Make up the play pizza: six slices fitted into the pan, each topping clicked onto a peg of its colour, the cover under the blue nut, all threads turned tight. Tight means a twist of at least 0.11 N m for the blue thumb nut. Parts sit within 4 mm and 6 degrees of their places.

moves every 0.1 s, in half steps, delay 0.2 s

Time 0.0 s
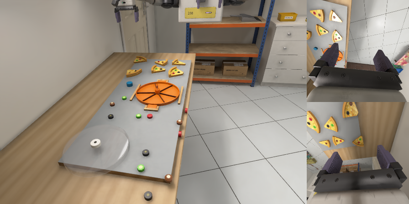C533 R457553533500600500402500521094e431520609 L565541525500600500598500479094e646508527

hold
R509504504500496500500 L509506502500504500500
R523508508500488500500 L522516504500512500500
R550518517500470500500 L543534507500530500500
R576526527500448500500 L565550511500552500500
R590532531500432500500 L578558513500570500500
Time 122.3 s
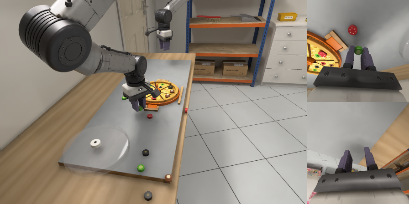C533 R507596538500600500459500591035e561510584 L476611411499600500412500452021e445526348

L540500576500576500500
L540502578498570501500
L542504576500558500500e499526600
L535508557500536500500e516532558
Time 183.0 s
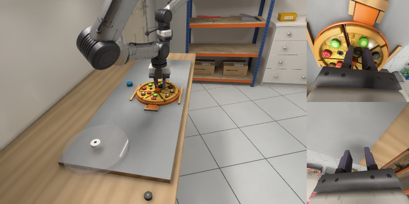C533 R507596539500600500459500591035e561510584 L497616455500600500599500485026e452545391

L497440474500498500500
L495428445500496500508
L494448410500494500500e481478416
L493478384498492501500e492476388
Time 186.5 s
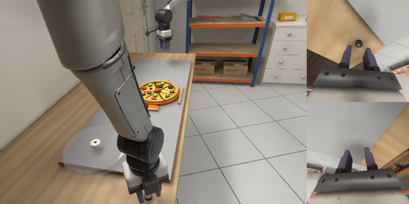C533 R507596538500600500459500591035e561510584 L486619318500600500593500536034e476494304

L501518498
L500506500
hold
L500500500500500500478
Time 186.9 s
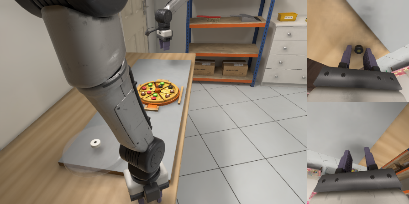C533 R507596539500600500459500591035e561510584 L486624318500600500593500536034e475498305

hold
hold
hold
hold
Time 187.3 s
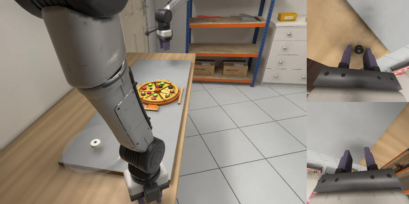C533 R507596539500600500459500591035e561510584 L486624318500600500593500536028e475498305

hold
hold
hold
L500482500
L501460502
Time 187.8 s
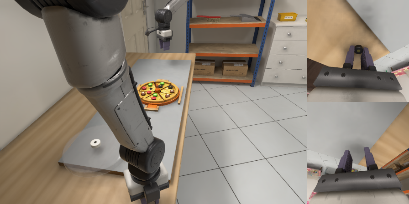C533 R507596539500600500459500591035e561510584 L486624318500600500593500536021e475498305

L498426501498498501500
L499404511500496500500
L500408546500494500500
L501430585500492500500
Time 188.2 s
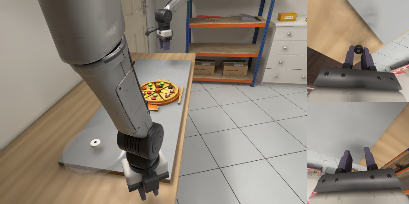C533 R507596539500600500459500591035e561510584 L486610319500600500593500537022e479484300

L499464616502492499500
L499488629502490499500
L498500634500488500500
L499500631500488500500
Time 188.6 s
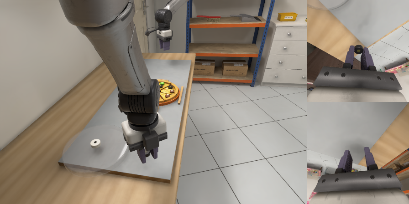C533 R507596539500600500459500591035e561510584 L486600341500600500590500543021e479483300

L501500631500486500500
L501502631500486500500
L499502631500486500500
L500500633500486500500
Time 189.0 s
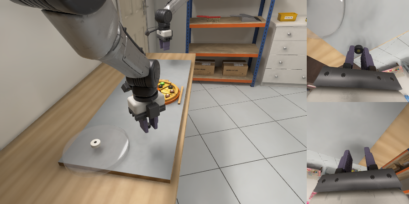C533 R507596539500600500459500591035e561510584 L486600365500600500586500551021e470496307

L501500631500486500500
L501500631502486499500
L499500629502488499500
L499500629500488500500
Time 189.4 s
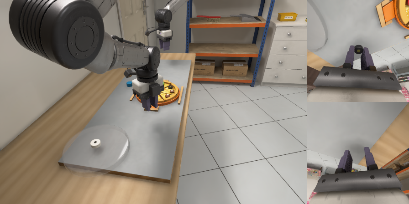C533 R507596539500600500459500591035e561510584 L487600393500600500580500560021e460516323

L499500629500488500500
L501500631501488502500
L501500631501490502500
L500506627500492500500
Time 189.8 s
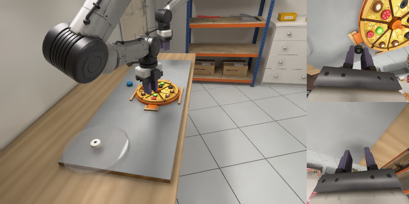C533 R507596539500600500459500591035e561510584 L487600425500600500574500568021e453537352

L498528613502494499500
L501548591502496499500
L500552554
L499544519
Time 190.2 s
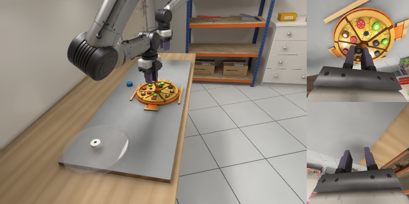C533 R507596539500600500459500591035e561510584 L488606449500600500570500571021e455546375

L498526501
hold
hold
hold
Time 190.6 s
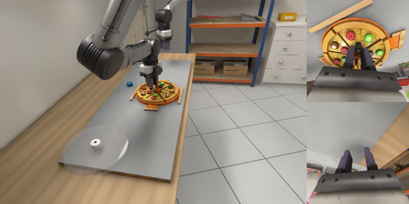C533 R507596538500600500459500591035e561510584 L488612452500600500570500571021e456548378

hold
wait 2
L499506498
L499512498
L499514498
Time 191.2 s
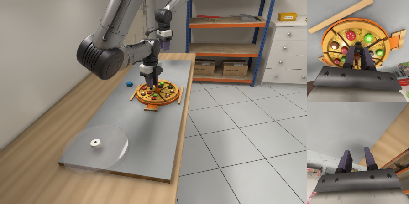C533 R507596539500600500459500591035e561510584 L488612452500600500570500571021e456548378

L500514500
L500514500
L500514500
L500518500
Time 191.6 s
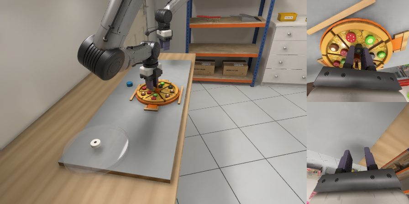C533 R507596539500600500459500591035e561510584 L487615451500600500570500571021e457548378

L500522500
hold
L500510500
hold
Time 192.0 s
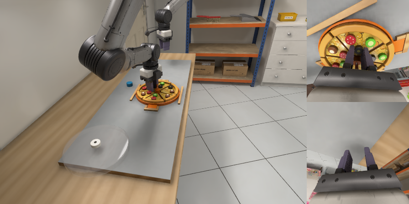C533 R507596538500600500459500591035e561510584 L487616451500600500570500571021e457548378

hold
L500504500
L500500500498500501510
L500500500500500500505
L500500500500500500500
hold
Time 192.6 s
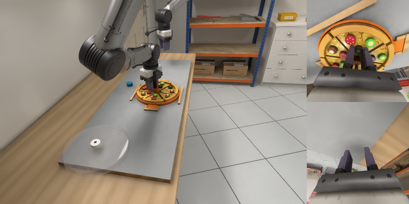C533 R507596539500600500459500591035e561510584 L487616451500600500570500571021e457549379

hold
hold
hold
hold
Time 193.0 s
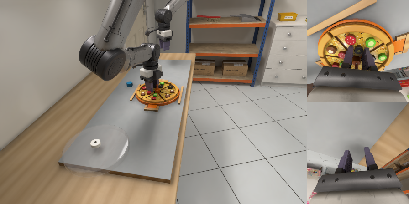C533 R507596539500600500459500591035e561510584 L487616451500600500570500571026e457548379

L499484498
L496464495500498500518
L487442477500496500500
L476432451500494500500
L461452420500492500500
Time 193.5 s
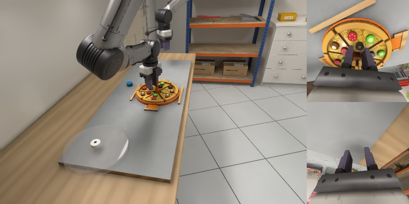C533 R507596539500600500459500591035e561510584 L486609449500600500569500572029e455546376

L450480396500488500500
L447496386500486500500
L447500384500484500500
L446500386500482500500
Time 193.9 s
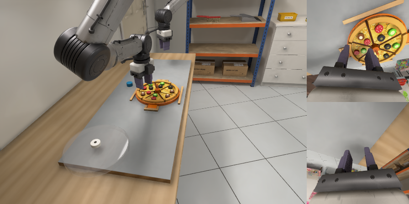C533 R507596538500600500459500591035e561510584 L476603429500600500563500577044e451536354

L446500386498482501500
L447500386500482500500
L448500388500482500500
L446500386500482500500
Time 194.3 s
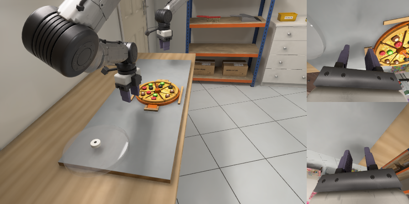C533 R507596539500600500459500591035e561510584 L465602405500600500552500585044e454521332

L446500386500484500500
L446502386500484500500
L448502388500486500500
L450508394500490500500
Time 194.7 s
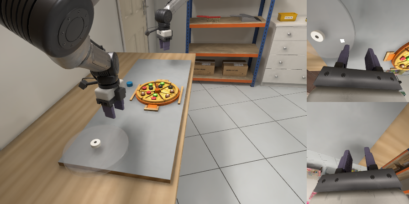C533 R507596538500600500459500591035e561510584 L453603381500600500541500591044e460506317

L455518405498494501500
L470526438498496501500
L486530471
L496520493
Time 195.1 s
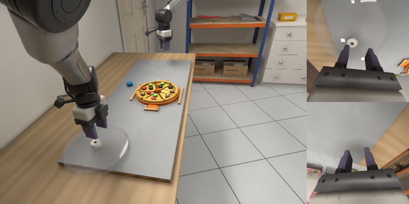C533 R507596538500600500459500591035e561510584 L443606361500600500536500593044e464499311

hold
L499500498500500500500
L500500500
hold
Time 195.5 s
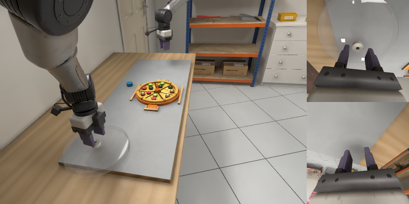C533 R507596539500600500459500591035e561510584 L442608360500600500536500593044e463500312

hold
hold
L500512500
L502524499
L502528501
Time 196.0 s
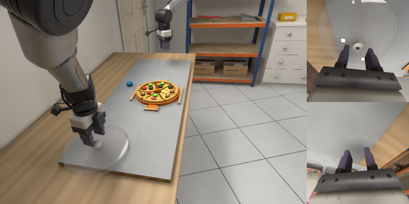C533 R507596538500600500459500591035e561510584 L442609360500600500536500593044e463501312

L502526501
L500516500
hold
hold
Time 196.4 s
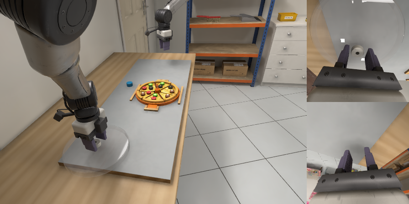C533 R507596539500600500459500591035e561510584 L443614361500600500536500593044e462503314

L500500500500500500476
hold
hold
hold
hold
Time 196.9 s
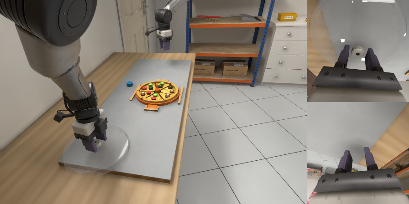C533 R507596539500600500459500591035e561510584 L443615360500600500536500593038e462504314

hold
hold
hold
L501484502
L501466504
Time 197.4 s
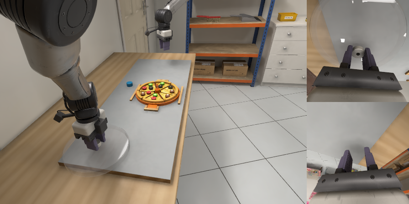C533 R507596539500600500459500591035e561510584 L443615360500600500536500593029e462504314

L509440516
L523426537
L540444568
L553474593
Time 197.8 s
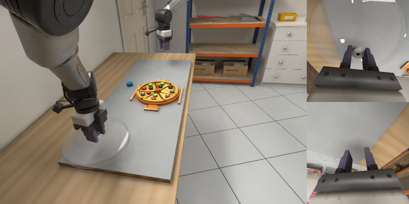C533 R507596538500600500459500591035e561510584 L445603364500600500536500593029e464498311

L561492608
L564498609
L563500607
L563500607
